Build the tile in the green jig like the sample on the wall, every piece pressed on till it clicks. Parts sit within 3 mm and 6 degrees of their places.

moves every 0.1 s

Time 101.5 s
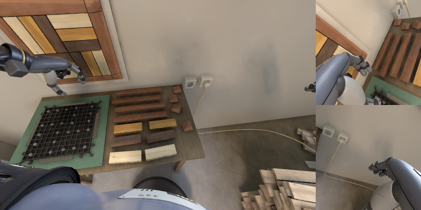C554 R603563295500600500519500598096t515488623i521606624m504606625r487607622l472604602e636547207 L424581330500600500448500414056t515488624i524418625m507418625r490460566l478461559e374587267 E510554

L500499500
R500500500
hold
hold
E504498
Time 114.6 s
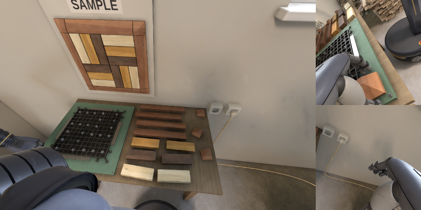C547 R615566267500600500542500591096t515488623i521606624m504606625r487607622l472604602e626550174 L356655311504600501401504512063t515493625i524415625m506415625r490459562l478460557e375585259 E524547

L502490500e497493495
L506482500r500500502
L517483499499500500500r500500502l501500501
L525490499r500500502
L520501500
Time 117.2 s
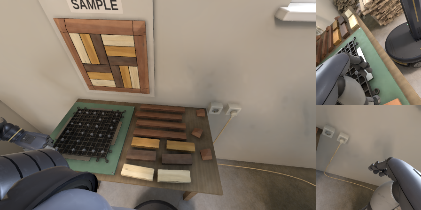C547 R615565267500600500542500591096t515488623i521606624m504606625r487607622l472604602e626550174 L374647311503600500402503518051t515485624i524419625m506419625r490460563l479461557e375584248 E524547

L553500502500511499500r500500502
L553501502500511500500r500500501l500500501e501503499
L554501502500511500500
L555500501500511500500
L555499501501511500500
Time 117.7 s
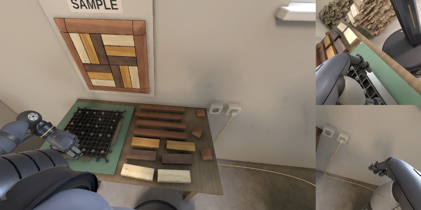C547 R615565267500600500542500591096t515488623i521606624m504606625r487607622l472604602e626550174 L403647311502600499407502538055t515488624i524418625m506418626r490460566l478461559e376586249 E524547

L555500502501512500500
L554500502500512499500
L554500502500511500500e499500530
L554500502500511500500
L555500502500511500500
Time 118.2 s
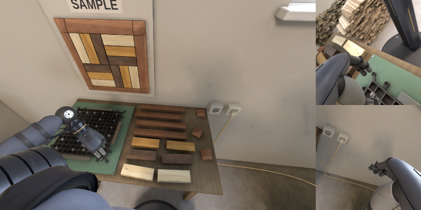C547 R615565267500600500542500591096t515488623i521606624m504606625r487607622l472604602e626550174 L432646312501600499418501557055t515488624i524418625m506418626r490460566l478461560e376587263 E524547

L554500502501511499500
L554500502501511499500
L554500502500511500500e524524540
L554500503500511500500e534534535
L555500503501511499500e542538531
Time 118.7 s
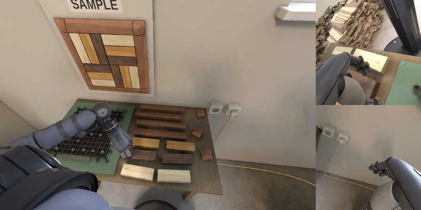C547 R615565267500600500542500591096t515488623i521606624m504606625r487607622l472604602e626550174 L461647312500600499431500573055t515488624i524418625m506418626r490460566l478461560e387597285 E524547

L555500502501511499500
L554500501500511500500
L550499502500510500500
L532499501501506500500
L511500500
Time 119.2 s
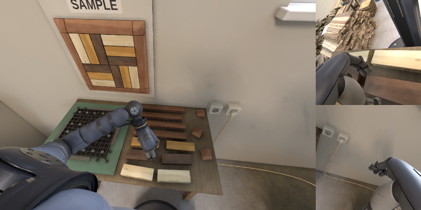C547 R615566267500600500542500591096t515488623i521606624m504606625r487607622l472604602e626550174 L487647313499600500446499584055t515488624i524418625m506418626r490460566l478461560e410611298 E524547

hold
hold
hold
hold
L501500500e494490509
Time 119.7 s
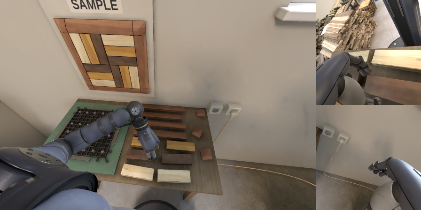C547 R615566267500600500542500591096t515488623i521606624m504606625r487607622l472604602e626550174 L487647313500600501446499584055t515488624i524418625m506418626r490460566l478461560e410611298 E524547

Le487478518
Le486471521
Le488471520
Le490472519
Le493473518
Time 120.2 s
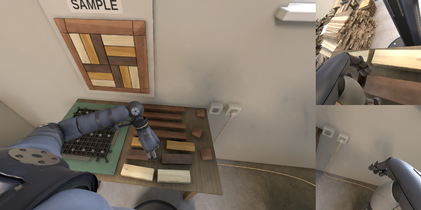C547 R615566267500600500542500591096t515488623i521606624m504606625r487607622l472604602e626550174 L487647313499600501446499584055t515488624i524418625m506418626r490460566l478461560e404598308 E524547

Le495474517
Le496475516
Le498476515
Le500476514
Le501477513
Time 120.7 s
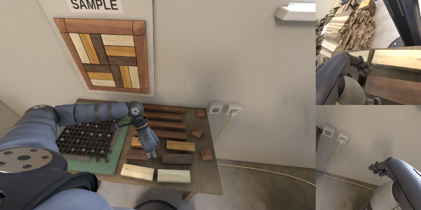C547 R615565267500600500542500591096t515488623i521606624m504606625r487607622l472604602e626550174 L487647313500600501446499584055t515488624i524418625m506418626r490460566l478461560e402584317 E524547

Le502478512
Le503479512
Le505479512
Le505479511
Le505479510
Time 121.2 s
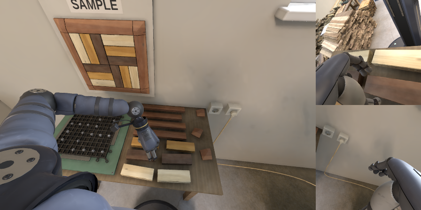C547 R615565267500600500542500591096t515488623i521606624m504606625r487607622l472604602e626550174 L487647313500600501446499584055t515488624i524418625m506418626r490460566l478461560e404572323 E524547

Le506480510
Le505483508
hold
hold
L503500500499501500500
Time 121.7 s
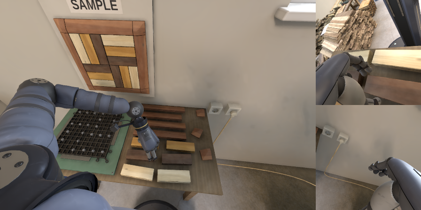C547 R615566267500600500542500591096t515488623i521606624m504606625r487607622l472604602e626550174 L487647313500600501445499584055t515488624i524418625m506418626r490460566l478461560e406566326 E524547

L522500501500505500500
L543500501500509500500e545507523
L555500502501511500500
L556500502501511501500
L555500501500511501500
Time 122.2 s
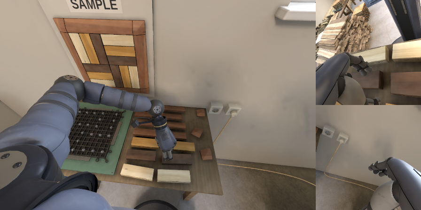C547 R615565267500600500542500591096t515488623i521606624m504606625r487607622l472604602e626550174 L508646313499600501459499591055t515488624i524418625m506418626r490460566l478461560e428570335 E524547

L553499501501511500500e561507509
L553499501501512499500e560505504
L554500501501511499500e561506499
L554501501501511500500e562505494
L554500501501511500500e563504489
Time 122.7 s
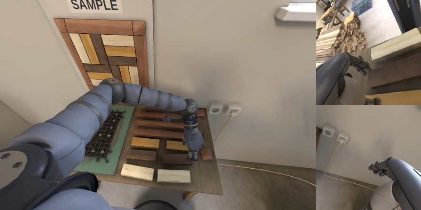C547 R615566267500600500542500591096t515488623i521606624m504606625r487607622l472604602e626550174 L538647314499600502479498598055t515488624i524418625m506418626r490460566l478461560e462574336 E524547

L552500502501511500500e561504483
L547502501501510500500e558504479
L535506501501507499500
L521509501501504499500
L509506501
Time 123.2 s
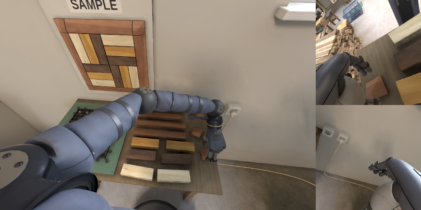C547 R615565267500600500542500591096t515488623i521606624m504606625r487607622l472604602e626550174 L559649314500600503495497600055t515488624i524418625m506418626r490460566l478461560e488576326 E524547

L502502501
L499500501500500500500
hold
hold
hold
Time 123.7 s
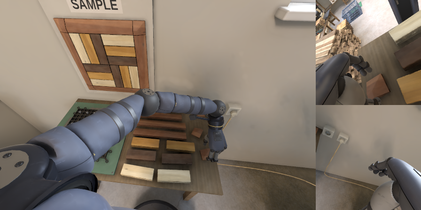C547 R615565267500600500542500591096t515488623i521606624m504606625r487607622l472604602e626550174 L560649314500600503495497600055t515488624i524418625m506418626r490460566l478461560e489576325 E524547

L500500500
L500504500e500508497
L501512499500501500500e502515492
L501517498e504516491
L501517499
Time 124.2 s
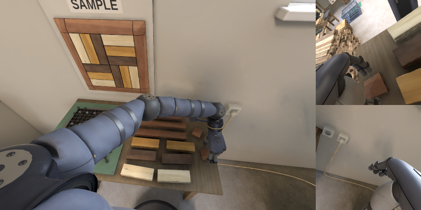C547 R615565267500600500542500591096t515488623i521606624m504606625r487607622l472604602e626550174 L560654314500600503496497600055t515488624i524418625m506418626r490460566l478461560e490581323 E524547

L500514500
L500511500
L499508500
hold
hold
